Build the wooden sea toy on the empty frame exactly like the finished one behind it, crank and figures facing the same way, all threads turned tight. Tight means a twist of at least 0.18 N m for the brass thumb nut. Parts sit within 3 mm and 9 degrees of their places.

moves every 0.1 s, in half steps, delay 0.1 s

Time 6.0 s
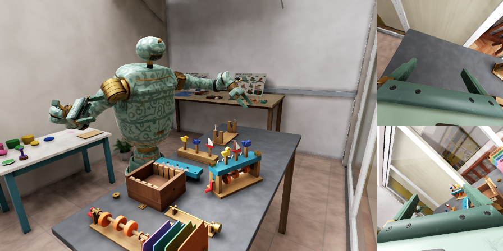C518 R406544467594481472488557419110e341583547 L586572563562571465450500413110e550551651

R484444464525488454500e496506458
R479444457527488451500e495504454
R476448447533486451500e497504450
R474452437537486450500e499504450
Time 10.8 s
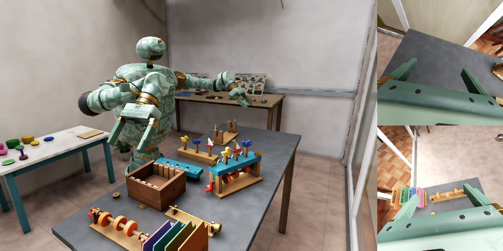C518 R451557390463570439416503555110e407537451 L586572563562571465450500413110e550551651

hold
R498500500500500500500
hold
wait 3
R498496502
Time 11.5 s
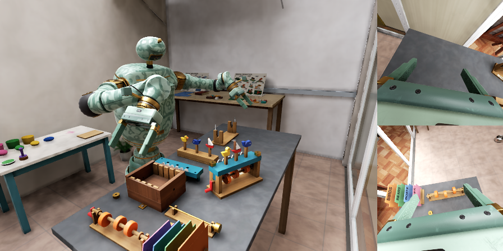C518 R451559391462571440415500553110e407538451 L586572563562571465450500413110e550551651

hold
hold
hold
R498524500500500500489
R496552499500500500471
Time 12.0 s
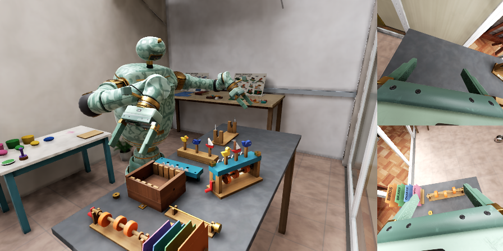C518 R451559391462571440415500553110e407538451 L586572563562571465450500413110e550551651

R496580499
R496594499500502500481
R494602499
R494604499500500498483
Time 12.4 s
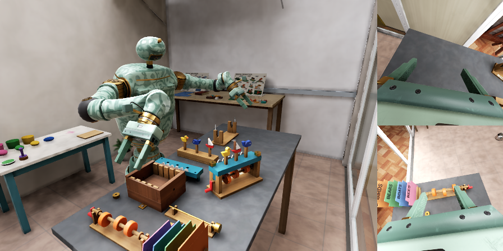C518 R450574390462571440416500554062e406544451 L586572563562571465450500413110e550551651

R494604499500500498500
R494596499500502498491
R496578499
R498556500
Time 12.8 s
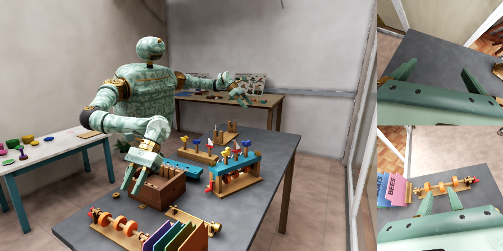C518 R449593390461571440416501555036e405553452 L586572563562571465450500413110e550551651

R498528500
hold
hold
hold
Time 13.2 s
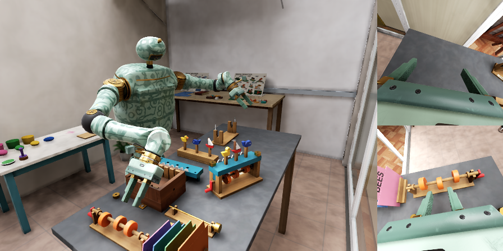C518 R449603389461571441417501555036e405555453 L586572563562571465450500413110e550551651

R492508489
R485520478
R480528473
R480530475
R483528478e500502500
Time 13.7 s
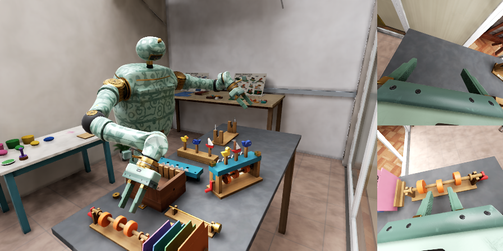C518 R446606386461571441417501555036e405556453 L586572563562571465450500413110e550551651

R487522482
R492510489
hold
hold
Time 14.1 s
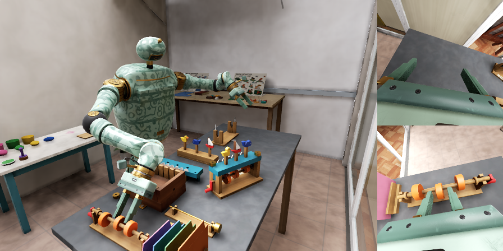C518 R444611382461571441417501555036e406557453 L586572563562571465450500413110e550551651

R500498500500500500464
R500500500
hold
hold
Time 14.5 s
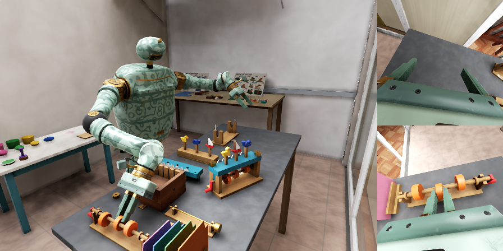C518 R444611382461571441417501555015e406557453 L586572563562571465450500413110e550551651

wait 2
R498476500
R496448503
R489418508500494500500
R482402515500488500500
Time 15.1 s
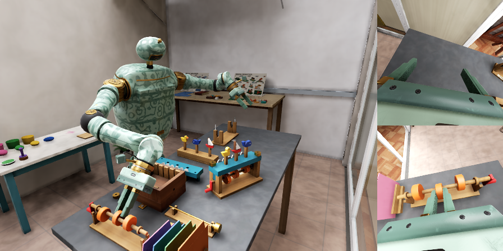C518 R443604382462571440416501555015e405555453 L586572563562571465450500413110e550551651

R481392521500484500500
R488390528500482500500
R507396544500478500500
R527410559500476502500
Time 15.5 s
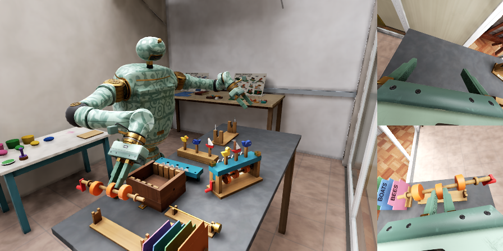C518 R441583387470571436410501544015e393548452 L586572563562571465450500413110e550551651

R549436572500474502500e498476498
R568460579500474500500e516482496
R579480583502476500500
R583492583502476500500
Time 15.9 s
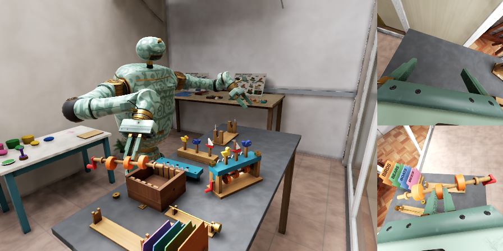C518 R452571402482570431404501526015e391543451 L586572563562571465450500413110e550551651

R587498582500476500500
R587500584500476500500
R587500584500476500500
R585500584500476500500
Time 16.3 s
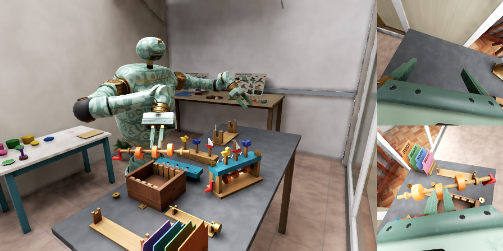C518 R470571419494571429400501510015e401543450 L586572563562571465450500413110e550552651

R585498582500476500500
R583498583500478500500
R583500585502478500500
R585498582500476500500
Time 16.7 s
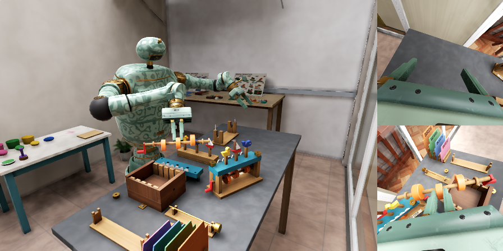C518 R488571436505570429400500493015e416542452 L586572563562571465451500413110e550552651

R585498582500476500500
R583498583500476500500
R583498585500476500500
R583498585500476498500
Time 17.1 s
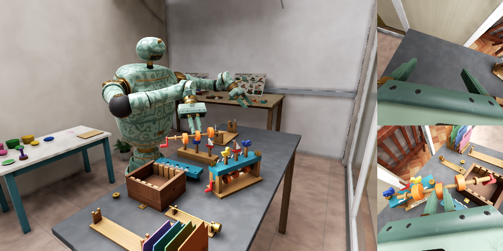C518 R504571450515571431402500479015e432542456 L586572563562571465451500413110e550552651

R585498584500476498500e574518546
R585498584500476498500
R583498585500476500500
R583498585500476500500
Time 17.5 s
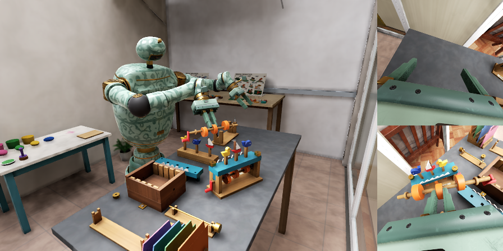C518 R524571470528570435408500461015e448544466 L586572563562571465451500413110e550551651

R583498585500476498500
R579498581500476498500
R565498567500480498500
R548498547500486498500
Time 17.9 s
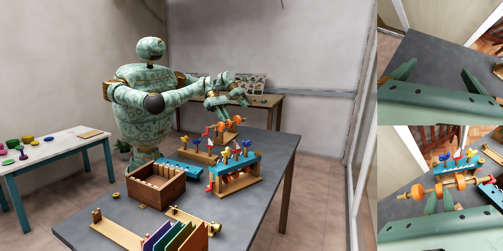C518 R541571487538571440416499446015e461545478 L586572563562571465451500413110e550551651

R524498525500492498500
R507498507
hold
hold
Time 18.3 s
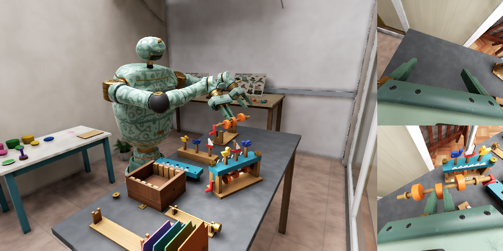C518 R546571492541570442419500442015e465545483 L586572563562571465450500413110e550551651

hold
hold
B497501504
B488504516
R499498504500500500500 B476507534
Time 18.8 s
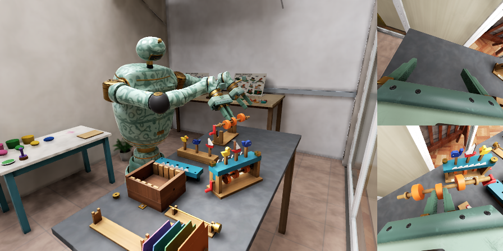C518 R547571492542570442419500441015e465545484 L586572564562571466451500413110e550551652

B465510550
B456512562
R496496503 B452513567
B452513567
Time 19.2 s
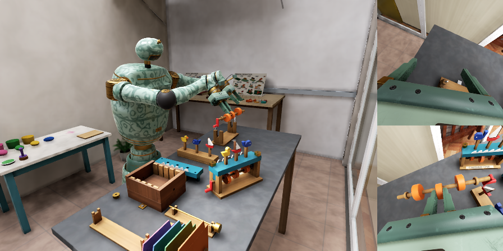C518 R551571526550571449429500430015e471545502 L579572603566571475465500406110e533551679

B456512562
B465510550
B476507534
B489503516
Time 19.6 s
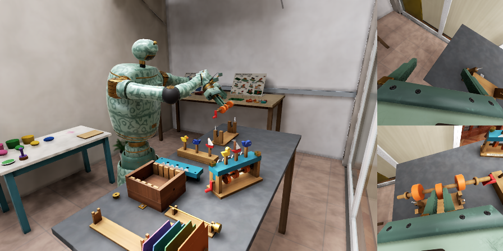C518 R549570562558570458441500419015e475545527 L564572643570570486480500402110e504551712

hold
hold
hold
hold
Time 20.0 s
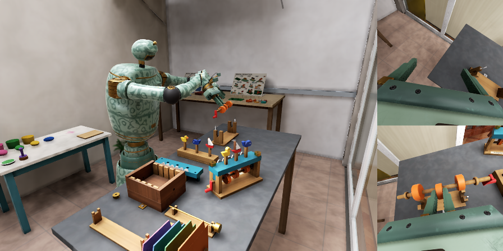C518 R549571564558571459442500418015e475545530 L563572645570571487482500402110e499551717

hold
hold
R500520502
R501542506
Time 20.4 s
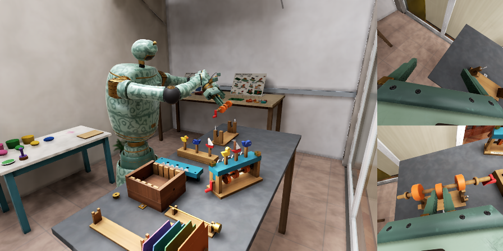C518 R549571565558570459442500418015e475545530 L563572645570571487482500402110e499551717

R503566508
R505580507502500500500
R505588509
R503582510
